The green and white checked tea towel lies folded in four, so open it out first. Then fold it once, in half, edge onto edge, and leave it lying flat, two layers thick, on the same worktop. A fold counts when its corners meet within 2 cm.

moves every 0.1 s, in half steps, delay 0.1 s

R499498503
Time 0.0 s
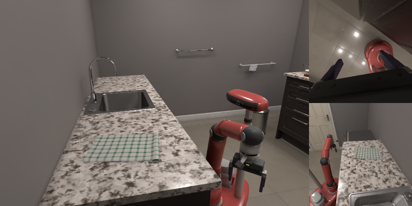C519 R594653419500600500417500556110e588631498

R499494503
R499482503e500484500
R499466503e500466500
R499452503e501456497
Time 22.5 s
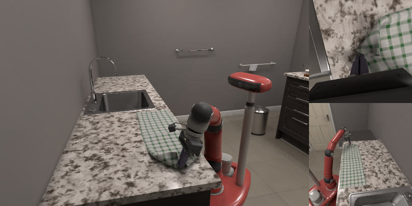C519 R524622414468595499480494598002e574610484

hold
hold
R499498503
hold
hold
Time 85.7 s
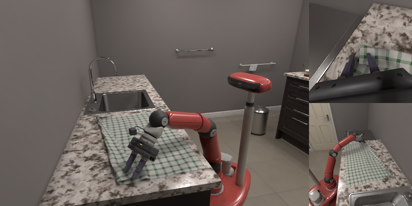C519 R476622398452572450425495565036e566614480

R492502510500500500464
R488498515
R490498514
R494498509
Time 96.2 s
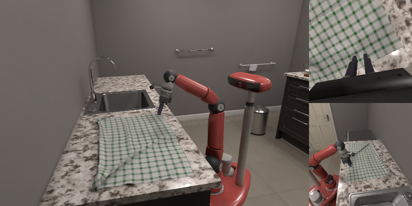C519 R504612525471596501504500600014e592604532

R486526585498526489495
R485526584498526489500
R486526582498526489493
R486526582498524489500
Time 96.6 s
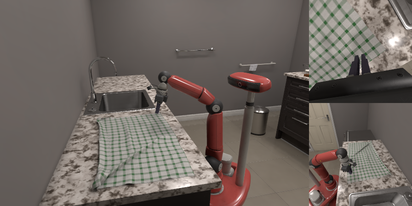C519 R501617543479598504523501597000e588604528

R488524577499524491500
R493514548501516494500
R497504518
hold
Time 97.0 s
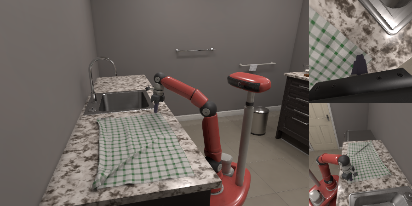C519 R499622556485599505536500593000e577604518

hold
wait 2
R501500497
hold
R501500497
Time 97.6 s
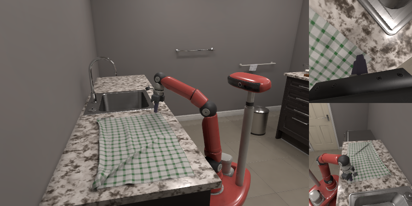C519 R499622556485599506536500593000e576604518

hold
hold
hold
R502502499
R502506499
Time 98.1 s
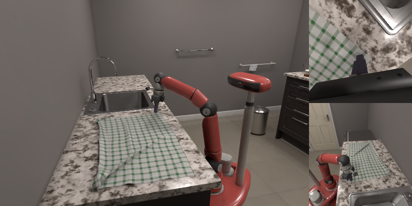C519 R499622556485599506536500593000e577604519

R500508500
R500508500
R500508500
R502508499
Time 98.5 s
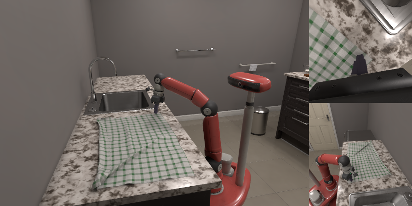C519 R499623556485599506536500593000e578604520

R502508499
R500508500
R500500500
hold
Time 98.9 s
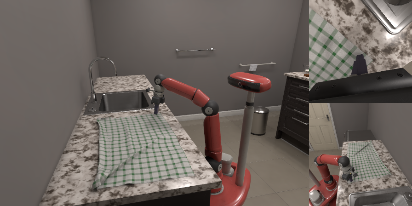C519 R499624556485599506536500593000e580603521

hold
hold
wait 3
R504502502
R522502519
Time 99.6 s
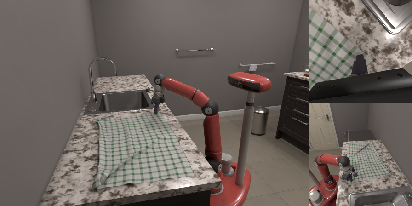C519 R499624556485599506536500593000e580603521

R543502537
R554502546
R555502548
R554502546
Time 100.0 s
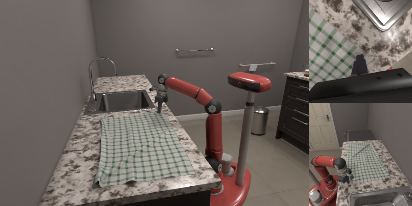C519 R506624562485599505536500593000e587604527

R551504543
R533504529
R514498507
R502470473507494503500
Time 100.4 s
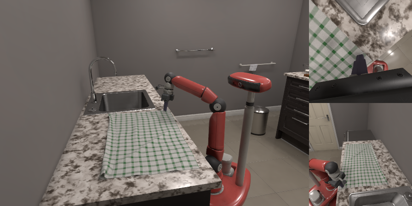C519 R515624570485599505536501593000e595605533

R499442443514488510500
R501436416514482515500
R503452401510476512500
R502472389504472507500
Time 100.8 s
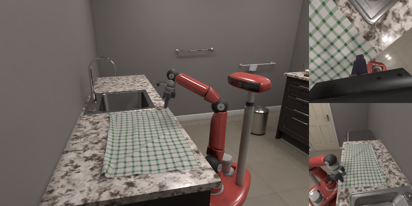C519 R516614557477597511527495596000e601606535

R502488385499470503500
R502494382497468502500
R503494379494468502500
R504494381494468502500
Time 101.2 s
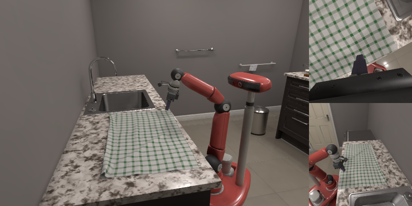C519 R517611536472596507508495600000e603606536

R502494382494468502500
R502494382494468502500
R503494379494468502500
R504494381497468502500
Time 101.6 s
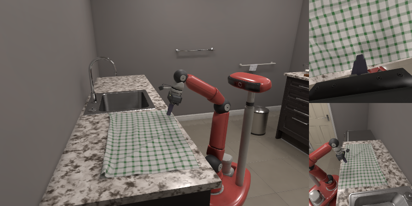C519 R518610511471596497485499599000e601606535

R504496384497470502500
R508500383497468502500
R512504383497466499500
R516506385499466498500
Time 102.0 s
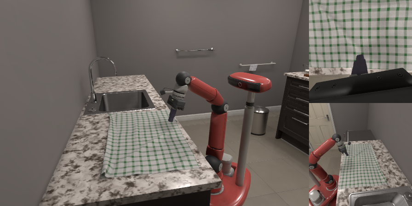C519 R519609486471595488463500593000e596604531

R518508384500466500500
R519508385500466500500
R519508385499464498500
R519510385499466498500
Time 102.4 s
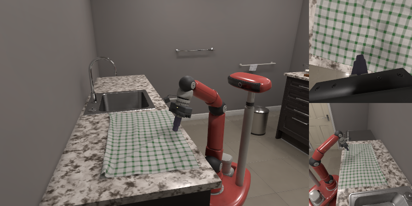C519 R524611462475595482441500581000e590603523

R521508384500466500500
R520508387500466500500
R517508394500466500500
R510504434500478500500
